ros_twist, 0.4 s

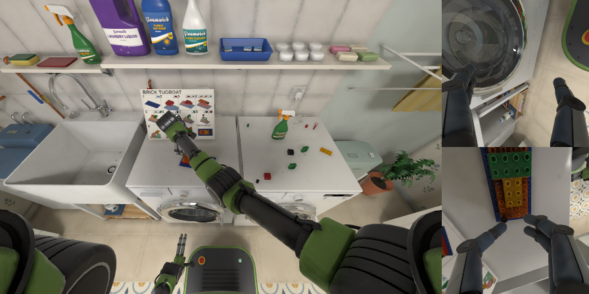R 610 204 937, -14 2 -99, -97 21 14, 27, tips 0 -23 145, 12 22 147, -12 21 147. L 202 221 511, 72 0 -69, -69 0 -72, 126, tips 0 75 145, 12 -74 147, -12 -74 147. Base. Head 0 52. Camera 108 2 1595, 62 0 -78, 0 -100 0

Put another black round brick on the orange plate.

right_twist: {linear: {x: -0.060, y: -0.168, z: 0.053}, angular: {x: 0.00, y: -0.05, z: -0.05}}
right_gripper: {position: 0.028}
right_thumb: {thumb_x: 0.000, thumb_y: 0.000, thumb_z: 0.000}
right_index: {index_x: 0.000, index_y: 0.000, index_z: 0.000}
right_middle: {middle_x: 0.000, middle_y: 0.000, middle_z: 0.000}
left_twist: {linear: {x: 0.000, y: 0.000, z: 0.000}, angular: {x: 0.00, y: 0.00, z: 0.00}}
left_gripper: {position: 0.126}
left_thumb: {thumb_x: 0.000, thumb_y: 0.000, thumb_z: 0.000}
left_index: {index_x: 0.000, index_y: 0.000, index_z: 0.000}
left_middle: {middle_x: 0.000, middle_y: 0.000, middle_z: 0.000}
cmd_vel: {linear: {x: 0.000, y: 0.000}, angular: {z: 0.000}}
head: {pan: 0.00, tilt: 0.00}
